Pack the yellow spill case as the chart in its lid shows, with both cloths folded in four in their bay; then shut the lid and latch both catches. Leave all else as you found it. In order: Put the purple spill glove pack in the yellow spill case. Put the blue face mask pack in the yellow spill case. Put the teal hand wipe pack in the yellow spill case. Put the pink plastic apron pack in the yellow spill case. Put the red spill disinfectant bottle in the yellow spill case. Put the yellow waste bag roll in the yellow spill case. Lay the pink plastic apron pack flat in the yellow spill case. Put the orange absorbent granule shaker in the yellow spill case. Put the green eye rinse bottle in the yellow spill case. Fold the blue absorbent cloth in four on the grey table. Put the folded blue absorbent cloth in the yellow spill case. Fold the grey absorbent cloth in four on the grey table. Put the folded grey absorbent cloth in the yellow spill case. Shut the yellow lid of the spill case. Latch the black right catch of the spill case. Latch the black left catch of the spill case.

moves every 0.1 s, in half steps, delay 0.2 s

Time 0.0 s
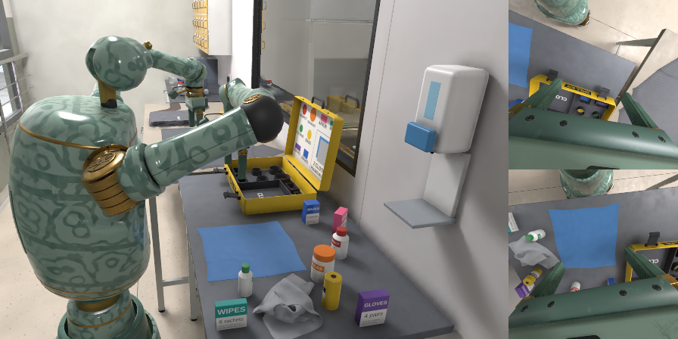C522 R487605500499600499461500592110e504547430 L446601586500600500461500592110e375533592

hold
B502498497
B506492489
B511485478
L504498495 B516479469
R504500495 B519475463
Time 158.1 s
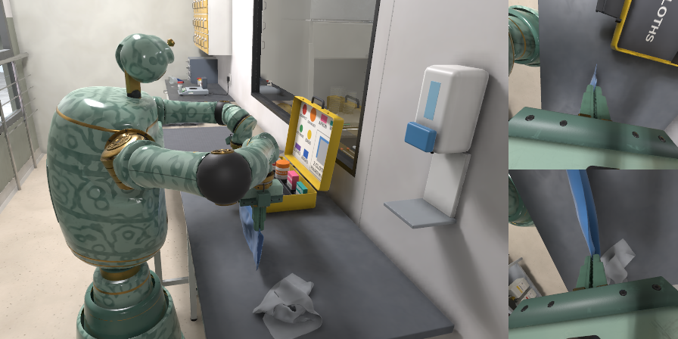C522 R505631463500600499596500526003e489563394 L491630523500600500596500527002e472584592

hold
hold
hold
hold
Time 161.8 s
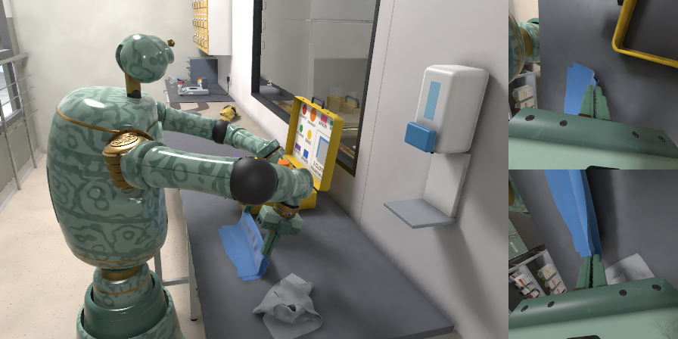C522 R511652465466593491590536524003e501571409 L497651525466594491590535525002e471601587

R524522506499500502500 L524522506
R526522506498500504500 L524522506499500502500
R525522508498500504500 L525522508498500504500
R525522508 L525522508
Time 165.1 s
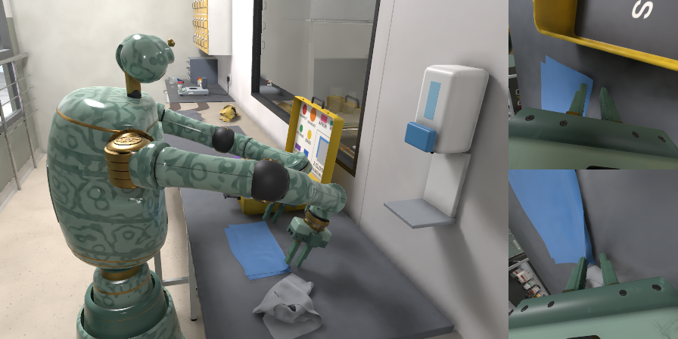C522 R530662470459590489587543524025e508580429 L516661530459590489587543524025e474603567

R500448500506500481500 L502448501506500481500
R498444499506500481505 L498444499504500480506
R498450499505500483500 L498452499503500484500
R500456500504500486500 L500458500504500486500
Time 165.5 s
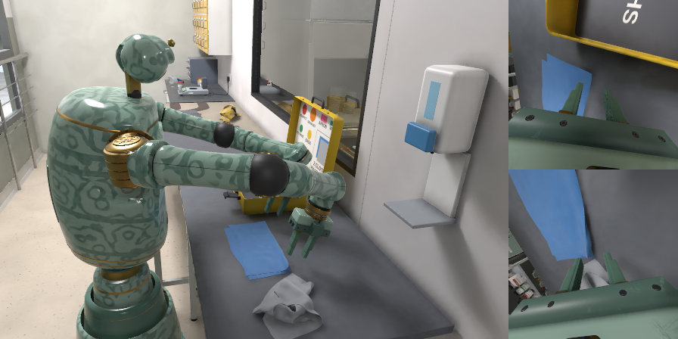C522 R532654471468594492591533525039e507574424 L519653531468594492591533525038e475599573

R500470500502500490500 L499470502504500491500
R500482500500500494500 L500480500502500494500
R498492499 L498492499
L498496499
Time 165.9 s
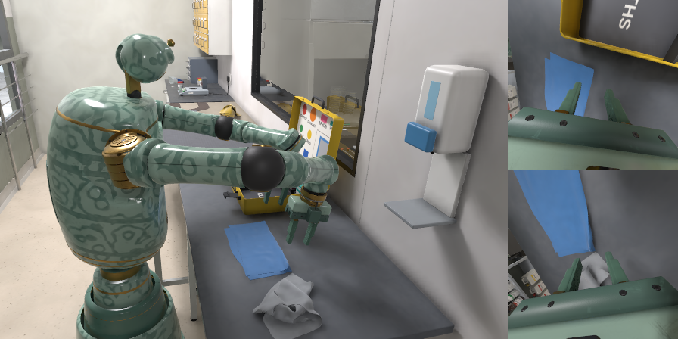C522 R533645471478597494594522526044e504568418 L519644531479598495594522526044e475594580

hold
hold
R496498500501496498500 L500500500499502497500
R493498501501494498500 L501498498499506497500e498510499
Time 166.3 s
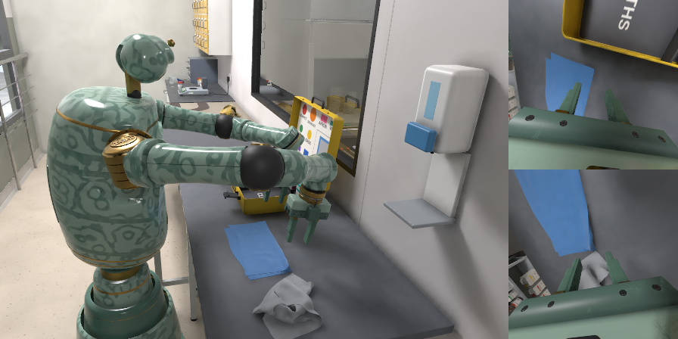C522 R532644471479598494594521526044e504568418 L518643531479598495594521526044e475594580

R487498501502490496500 L501498498499510497500
R478498500502484496500 L500498496498514495500
R472496499502478494500 L500496494497518492500
R468496499501476492500 L502496494497520492500
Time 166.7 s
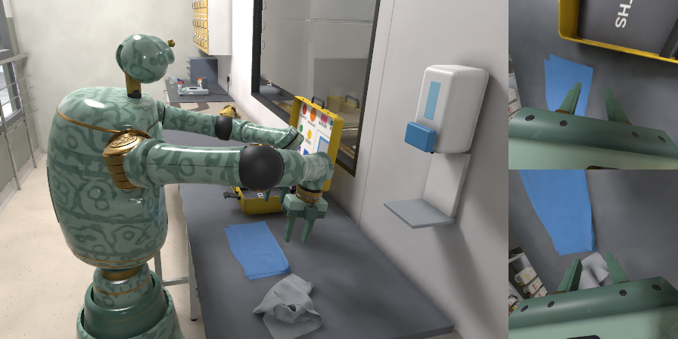C522 R530644471482598494593519532044e504567416 L519643530481598495596520521044e475595580

R467496501501476492500 L502496494499522493500
R467496501500474494500 L503496493497522492500
R465496501502474494500 L501496492497522492500
R465494501503474493500 L502496494497522492500
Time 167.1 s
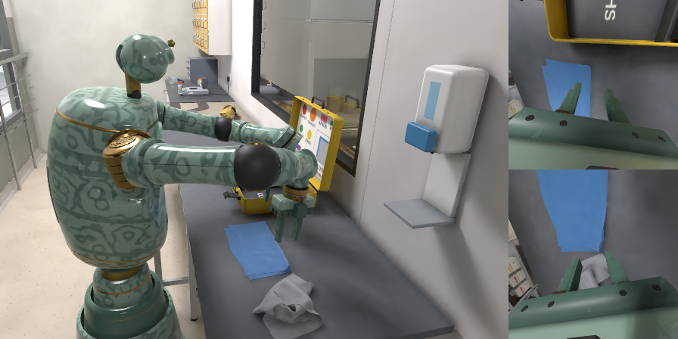C522 R524643471489599492586514549044e502566413 L520642529486599496599514505044e474596580

R465494501501474492500 L502496494497522492500
R467496501501474492500e493486495 L502496494497520492500
R466498503502474494500 L500496494497522492500
R466496503502472494500 L501498492497522492503
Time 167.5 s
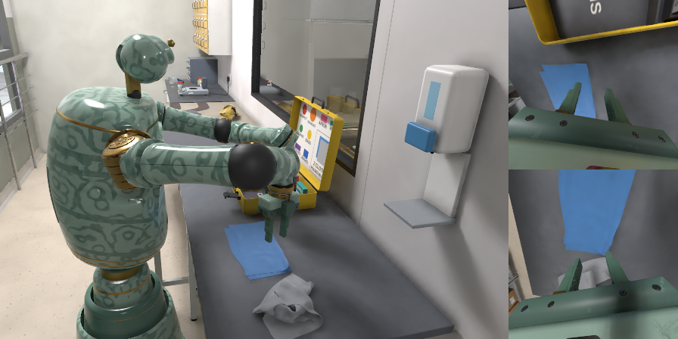C522 R516643471496600492576508565044e500564410 L520642528491599495599508488044e474598580

R467496501501474492500 L501500487499522493500
R468498504501474492503 L500500485498524495500
R469500507502474494500 L499502482497526497500
R470502509502472496500 L499506482497528497500
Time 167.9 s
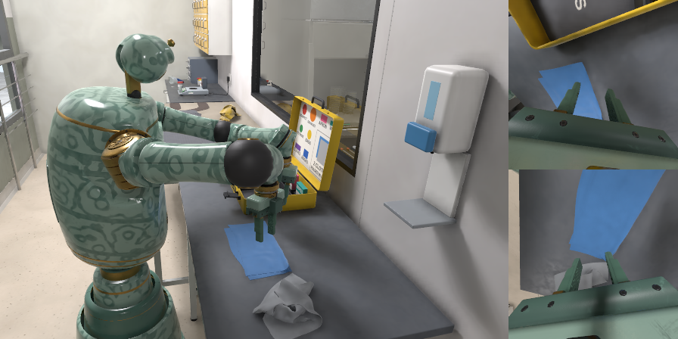C522 R510642471502600494563504577044e498562408 L521642526495600494596503474047e473600579

R473506513500472496500 L497508477496530498500
R475508518500472496500 L496510474497530501503
R476510520502472496500 L496512472497530501500
R480512522502470496503 L495512470497532501500
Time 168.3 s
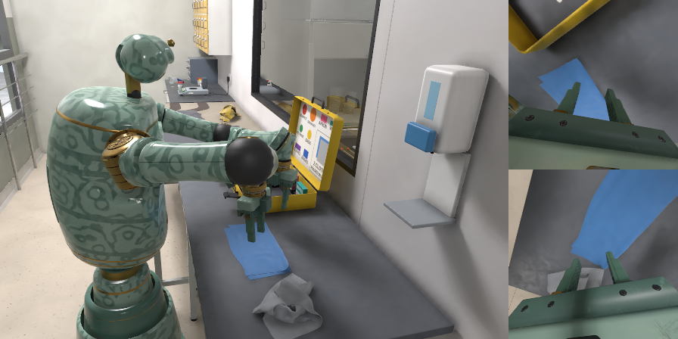C522 R503643474508600496543500590047e499561408 L520643521495600493587501451047e473602576

R481514525499470497500 L494514467497532501500e498516462
R481516525499470497500 L494514467497532501500
R483516525501470498500 L493514469497532501500
R482516527501470498503 L493512469499532502504
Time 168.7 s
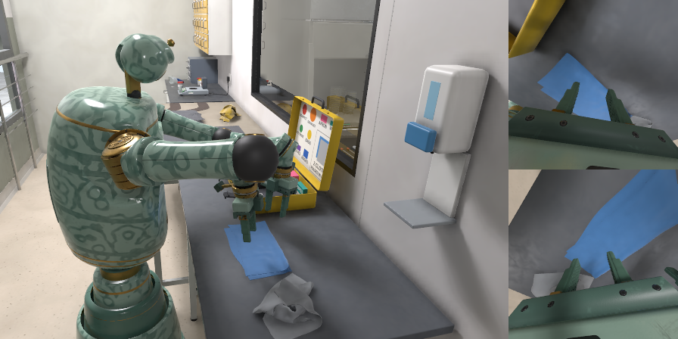C522 R499646479511599498522500598050e501562414 L520646514492599493573501432050e473605569

R480516526500470496500 L496512468499534502500
R480516526500470496500 L495514470497534501500
R480516526499470497500 L493514469497532501500
R483514525501472498503 L495512470497530501500
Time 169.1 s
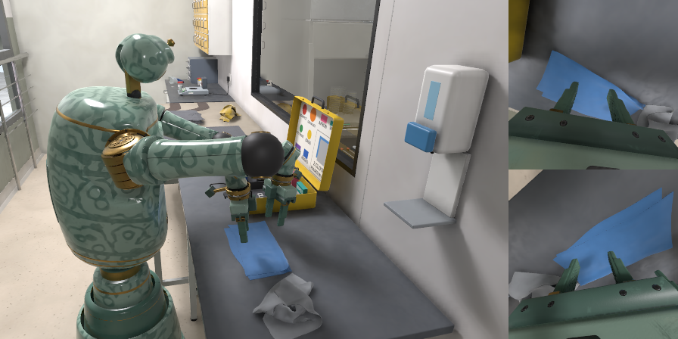C522 R495650485514599501499499600053e504563421 L519649507489599494553501415054e473606561

R484512522501474498500 L496510472497528501500
R487510516501480498500 L497510477499524502503
R490508513501486498500 L496508483500518500500
R494504508500490500500 L498504490500510500500
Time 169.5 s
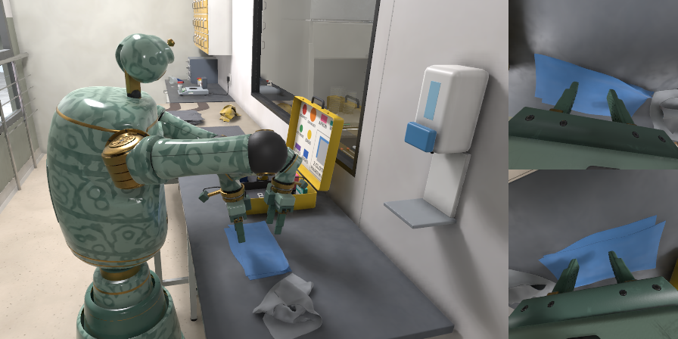C522 R492653490515599503479500598056e507564428 L518652501486599495533500406054e473606553

hold
hold
hold
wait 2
R500504500 L500504500
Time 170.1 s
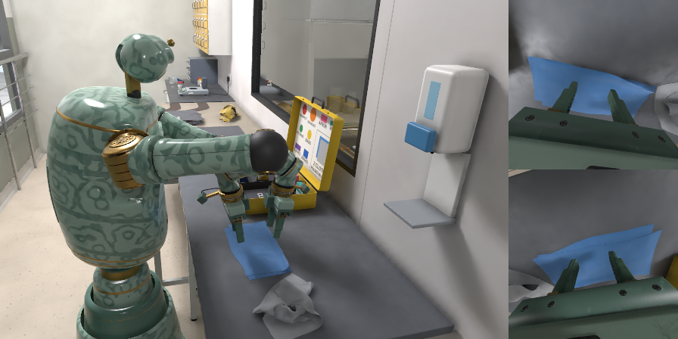C522 R491654491515599504473500596056e507564430 L518653499485599496527500404057e472606549

R502512501 L501512498
R506524502 L500524496
R508532501499502497500 L500532494
R506532500 L500530496
R503528499 L499526497
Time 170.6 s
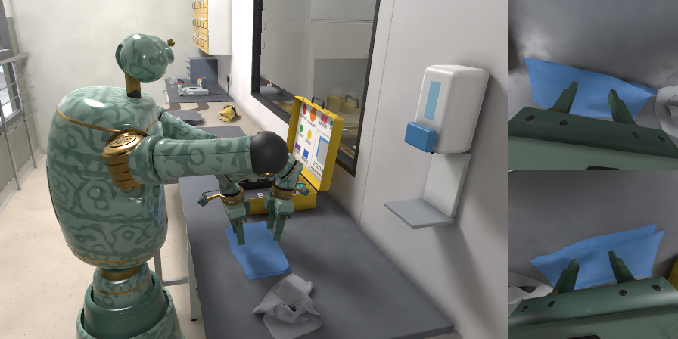C522 R492657491515599504473500596056e508566431 L518656499485599496527500404057e472606548

R500522500 L501520498
R500518500 L500518500
R500514500 L498514499498502499500
R500510500 L500512500
